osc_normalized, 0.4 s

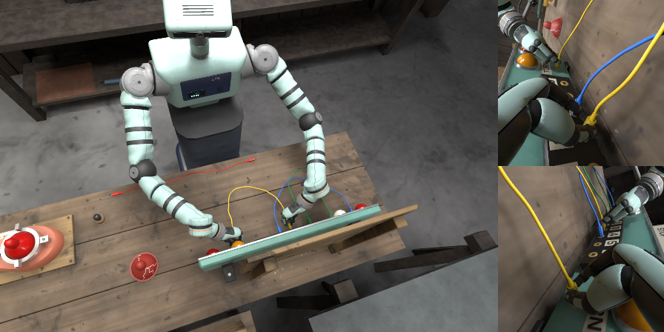R 659 -51 56, 47 2 -88, 1 100 3, 1, tips 13 30 103, 13 50 105, 6 38 53. L 649 170 56, 45 -2 -90, -3 100 -4, 1, tips 12 -29 105, 14 -48 105, 5 -37 53. Base. Camera 811 -135 1128, -37 20 -91, 32 94 8

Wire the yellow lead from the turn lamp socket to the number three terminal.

[0.019, 0.000, -0.002, 0.012, 0.008, 0.001, 1.00, 0.003, 0.062, -0.031, 0.014, -0.064, -0.036, 0.000, 0.000, 0.000, 0.019, -0.003, -0.001, 0.000, 0.000, 0.000, 1.00, 0.009, -0.079, -0.045, 0.013, 0.071, -0.045, 0.000, 0.000, 0.000, 0.000, 0.000, 0.000]
